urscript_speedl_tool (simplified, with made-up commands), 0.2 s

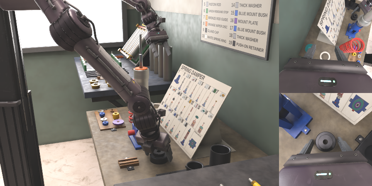R 57 554 946, 23 88 41, 87 0 -50, 83. L 111 275 1453, 30 81 -51, -86 0 -51, 66. Base. Camera 575, -1 31 95, 100 3 0

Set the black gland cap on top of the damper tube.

right: speedl(in_tool([-0.002, -0.001, 0.004, 0.00, 0.00, 0.00]), a=5)
right: rq_move(63)
left: speedl(in_tool([0.000, 0.000, 0.000, 0.00, 0.00, 0.00]), a=5)
left: rq_move(102)
set_base([0.000, 0.000, 0.00])
